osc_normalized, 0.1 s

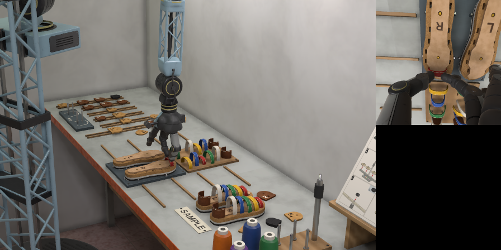R 296 -436 75, 0 0 -100, 42 91 -1, 14, tips 0 -21 174, 30 117 163, 0 16 174, -30 118 163. Base. Camera -1354 -1748 1020, 75 56 -36, 60 -80 1

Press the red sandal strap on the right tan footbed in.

[0.000, -0.002, 0.057, 0.000, 0.000, 0.000, 0.14, 0.000, -0.063, 0.000, 0.000, 0.013, -0.014, 0.000, 0.068, 0.000, 0.000, 0.010, -0.014, 0.000, 0.000, 0.000]
